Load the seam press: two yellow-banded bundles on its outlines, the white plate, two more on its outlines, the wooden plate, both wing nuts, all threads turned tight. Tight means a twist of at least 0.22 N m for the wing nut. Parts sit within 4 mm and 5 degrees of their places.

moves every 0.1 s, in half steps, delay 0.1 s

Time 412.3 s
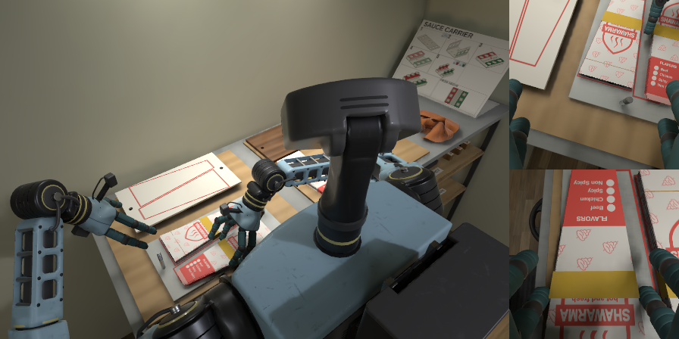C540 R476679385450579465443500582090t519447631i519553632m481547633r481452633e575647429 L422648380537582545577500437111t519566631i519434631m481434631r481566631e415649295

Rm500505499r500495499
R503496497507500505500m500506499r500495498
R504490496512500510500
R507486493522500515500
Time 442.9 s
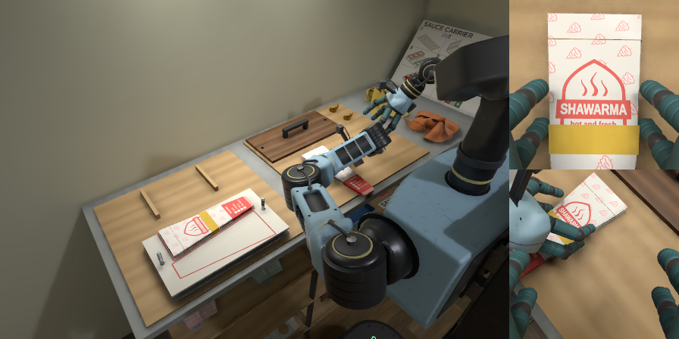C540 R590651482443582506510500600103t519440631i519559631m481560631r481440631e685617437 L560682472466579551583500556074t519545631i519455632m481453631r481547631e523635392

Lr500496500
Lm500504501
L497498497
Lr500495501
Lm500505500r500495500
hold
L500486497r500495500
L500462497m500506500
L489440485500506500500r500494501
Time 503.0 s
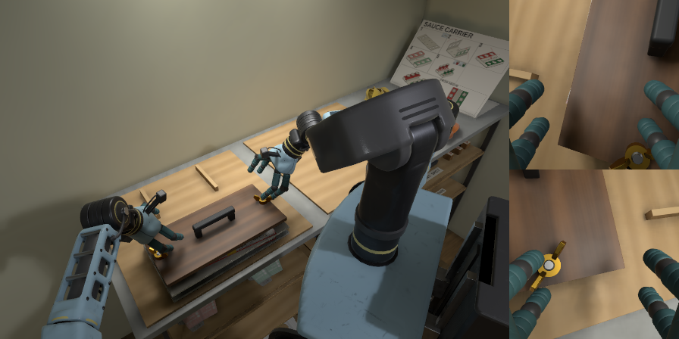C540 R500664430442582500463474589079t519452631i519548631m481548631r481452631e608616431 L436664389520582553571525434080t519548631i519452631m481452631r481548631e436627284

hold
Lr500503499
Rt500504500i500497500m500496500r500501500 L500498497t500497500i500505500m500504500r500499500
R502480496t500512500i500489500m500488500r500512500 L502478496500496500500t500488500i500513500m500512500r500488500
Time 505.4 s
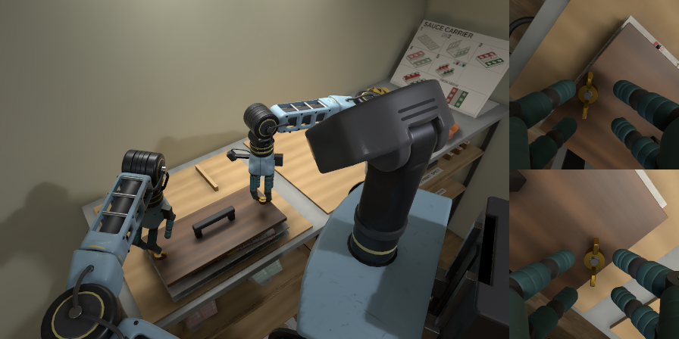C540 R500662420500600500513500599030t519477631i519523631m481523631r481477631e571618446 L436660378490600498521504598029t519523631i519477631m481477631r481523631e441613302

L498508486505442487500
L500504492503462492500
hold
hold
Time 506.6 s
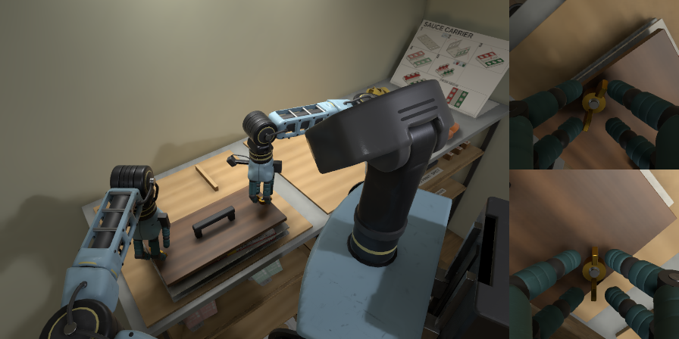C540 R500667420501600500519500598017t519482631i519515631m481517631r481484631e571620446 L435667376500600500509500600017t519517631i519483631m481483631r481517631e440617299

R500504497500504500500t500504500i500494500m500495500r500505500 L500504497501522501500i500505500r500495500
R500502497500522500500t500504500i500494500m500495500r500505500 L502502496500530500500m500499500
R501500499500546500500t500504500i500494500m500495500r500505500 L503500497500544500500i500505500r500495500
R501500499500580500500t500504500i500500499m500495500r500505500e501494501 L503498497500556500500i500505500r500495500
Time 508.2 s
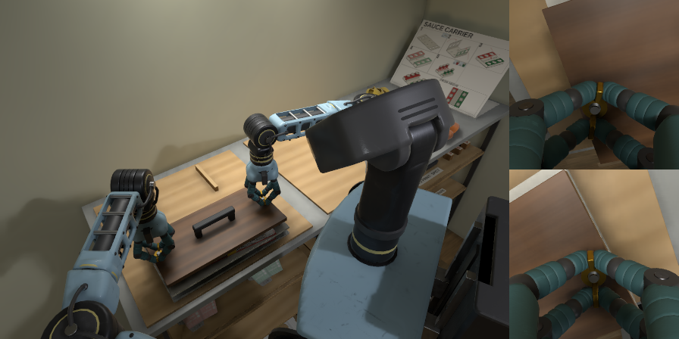C540 R500669420500600499600500509000t518491630i519505630m481509631r481494630e572620446 L435669376501600500596499527000t518511628i519496629m481490628r481505629e439618299

R500496497500556500500 L500496497500556500500
R500496497500556500500e499492501 L500496497500556500500
R500496497500556500500 L500496497500556500500
R500496497500556500500 L500496494501556499500
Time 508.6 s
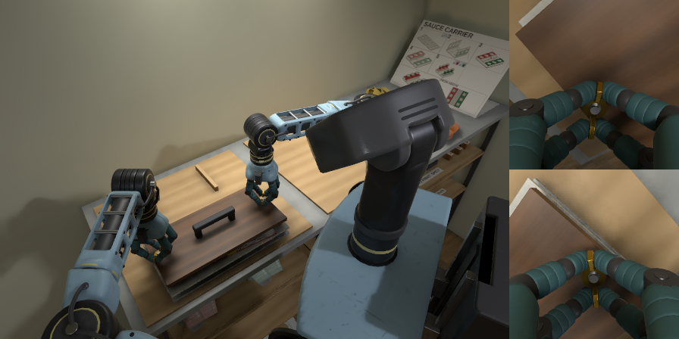C540 R500669420500600499597500475000t518491630i519505630m481509631r481494630e572620446 L435669376500600499600500494000t518511628i519496629m481491628r481505629e440618299

R500496497500554500500 L500496494501554499500
R500496497500544500500 L500496494501544499500
R500496497500532500500 L502496496500532500500
R500496497501522501500 L502496496500524500500
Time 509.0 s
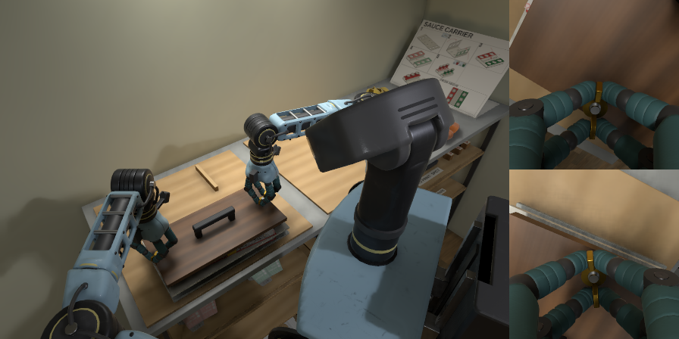C540 R500669420500600499584499446000t518490630i519505630m481509631r481494630e572619446 L435669376501600500593499463000t519511628i519496629m481491628r481506630e439618299

R500496497501520501500 L499496496500522500500
R500498497500500500500 L502498496500500500500
hold
Lt500484492m500526483r500467475
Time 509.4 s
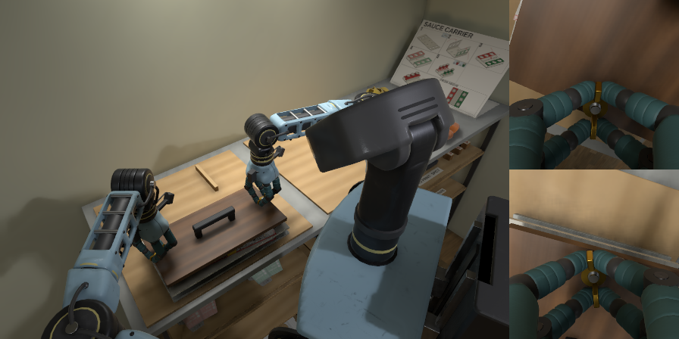C540 R500669420500600499578500438000t518490630i519505630m481509631r481494630e572619446 L435669376501600499589499454000t519510628i519496629m481492628r481507630e440618299

hold
hold
R500498497500502500500
R500498497500522500500
R500498497500542500500
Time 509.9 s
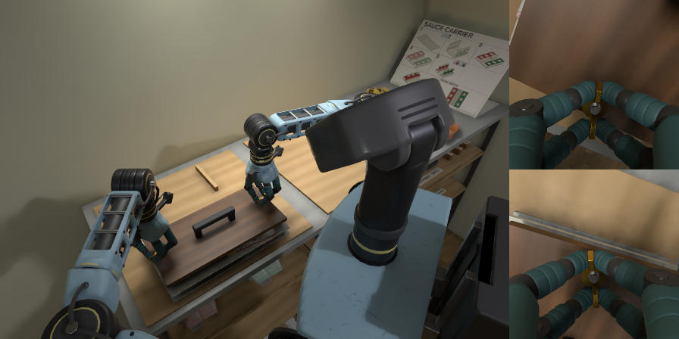C540 R500669420500600499580499440000t518491630i519505630m481508631r481494630e572620446 L435669376501600499590499457000t519511628i519496629m481491628r481506629e440618299

R500498497501556501500
R500498497501556501500
R500498497500546500500
R500498497500534500500
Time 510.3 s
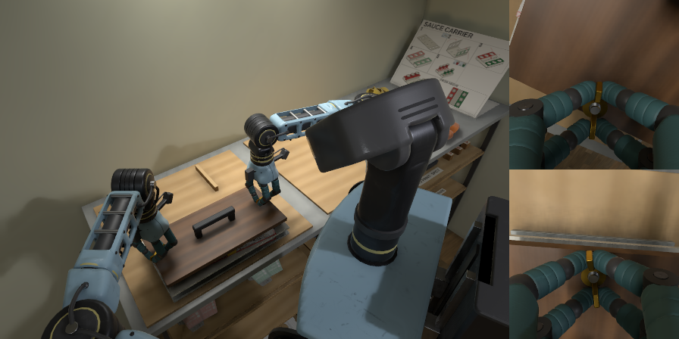C540 R500669420500600499561500421000t518490630i519504630m481509631r481494630e572620446 L435669376501600499590499457000t519511628i519496629m481491628r481506629e440618299

R500498497500526500500
R500498497500522500500
R500498497500520500500i500468476
R500498497500520500500
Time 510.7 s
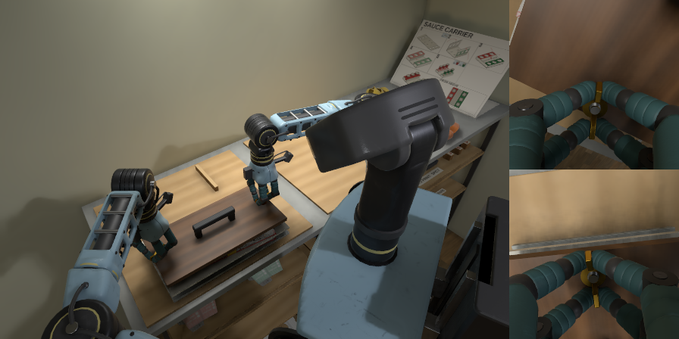C540 R500669420500600499547499411000t518489630i519504630m481509631r481494630e572620446 L435669376501600499590499457000t519511628i519496629m481491628r481506629e440618299

R500498497500520500500
R500498497500522500500
R500498497500498500500
hold
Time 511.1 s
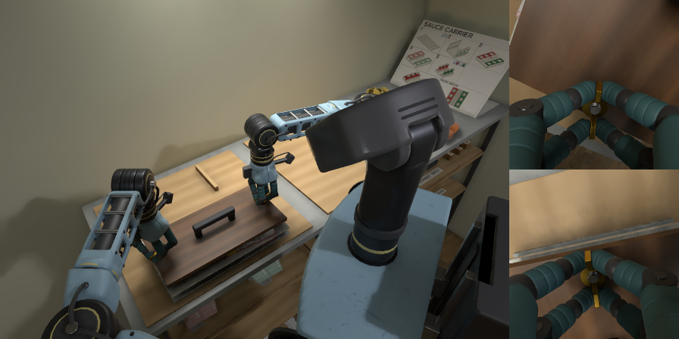C540 R500669420500600499537499407000t518489630i519504630m481509631r481495630e572620446 L435669376501600499590499457000t519511628i519496629m481491628r481506629e440618299

hold
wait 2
Rt501519491i500473482m500470480r500527482 Lt500487494i500526482m500522486r500472480
R500492497t500507497i500489494m500487494r500511494 L500492497t500495498i500511495m500509496r500488494
R502472496t500499500i500501500m500501500r500499500 L502472496t500501500i500499500m500499500r500501500
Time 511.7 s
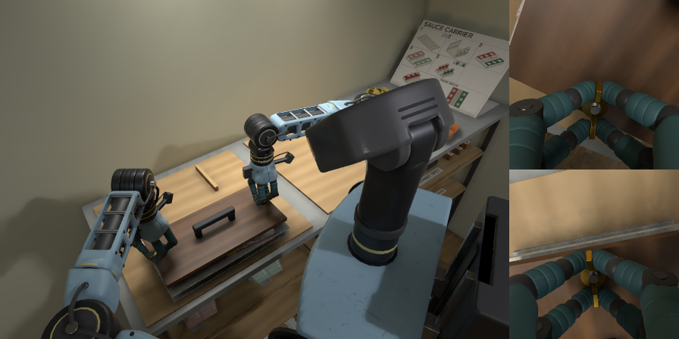C540 R500669420500600499540499408000t518490630i519504630m481509631r481494630e572620446 L435669376501600499590499457000t519511628i519496629m481491628r481506629e440618299

R503444494t500497500i500503500m500503500r500497500 L503444494t500503500i500497500m500497500r500503500
R509410486t500495500i500504500m500504500r500496500 L509410486t500504500i500495500m500495500r500504500
R517392474t500484500i500520500m500516499r500481500 L517394474t500517501i500478500m500483501r500520500
R526392460t500474501i500531501m500527500r500471501 L526392460t500524502i500470501m500475502r500528501
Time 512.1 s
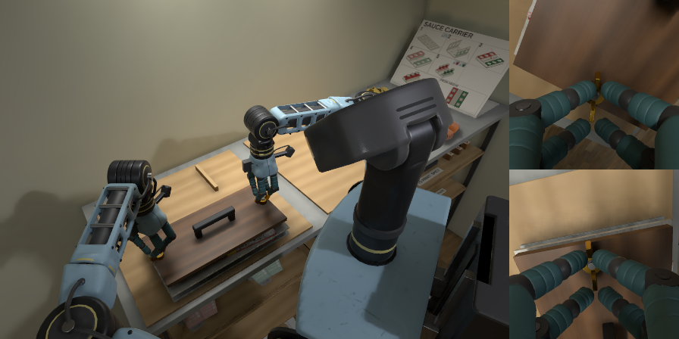C540 R500661420499600499540499408004t518487630i519507630m481511631r481492630e572618446 L436661375501600500590499457004t519514628i519493629m481489629r481509630e440615299

R532398452t500480501 L534398452t500520502i500474501m500478502r500525501e497450467
R533416453r500483500 L533416453i500483501m500485501e500444465
R528436460t500496500 L527438461r500508500e503448470
R518462475 L515464475t500502500m500496500e504466483
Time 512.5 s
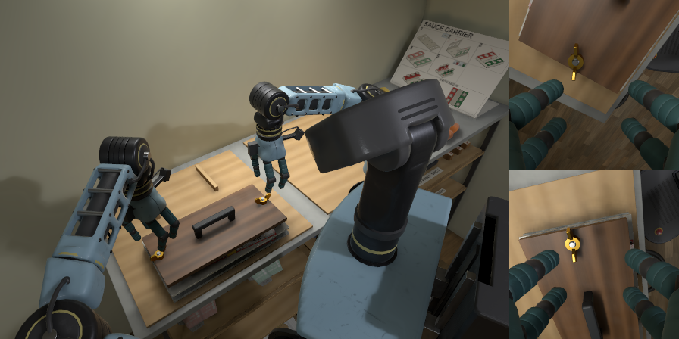C540 R505643413499600499540500408055t518464631i519535632m481535631r481465632e570613446 L440644368500600500590500457054t519536631i519466631m481466631r481534631e439606293

Rm500501500 L508484488
hold
hold
hold
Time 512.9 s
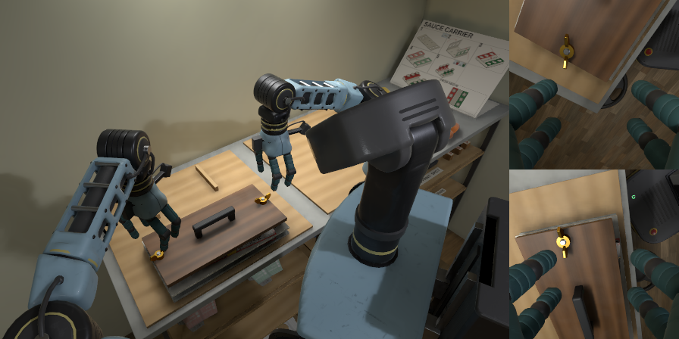C540 R507639410499600499540499408059t518462631i519537631m481538631r481462631e569612445 L442639366500600500590499457059t519538631i519462631m481462631r481538631e439602291

hold
hold
hold
hold
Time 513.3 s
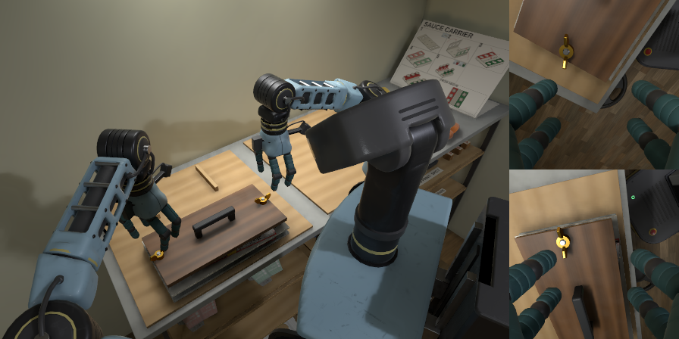C540 R507639410500600499540499408059t518462631i519537631m481538631r481462631e569612445 L442639366501600499590499457059t519538631i519462631m481462631r481538631e439602291

hold
hold
hold
hold
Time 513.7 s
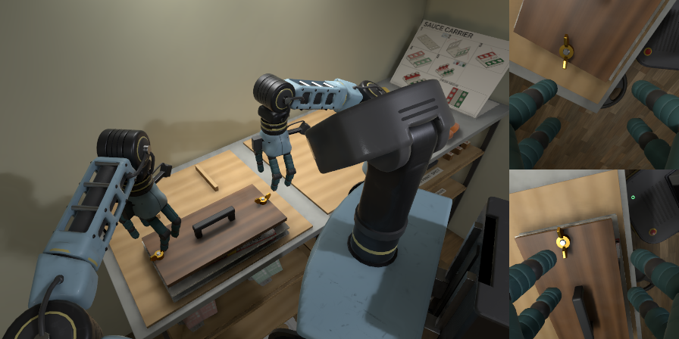C540 R507639410500600499540499408059t518462631i519537631m481538631r481462631e569612445 L442639366501600499590499457059t519538631i519462631m481462631r481538631e439602291

done
